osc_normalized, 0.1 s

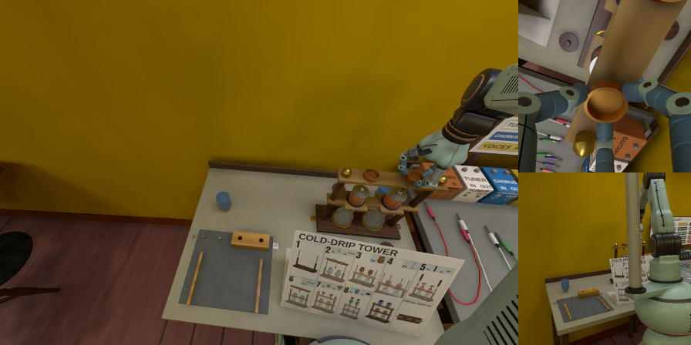R 439 -175 1050, 0 0 -100, 99 -13 0, 35, tips 0 -25 145, 23 13 145, -22 13 145. Base. Head 6 52. Camera 48 218 1516, 61 6 -79, 10 -99 0

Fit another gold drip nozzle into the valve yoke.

[0.000, 0.000, -0.011, 0.000, -0.005, 0.011, 0.71, 0.000, 0.000, 0.000, 0.000, 0.000, 0.000, 0.000, 0.000, 0.000, 0.000, 0.000, 0.000, 0.000, 0.000]
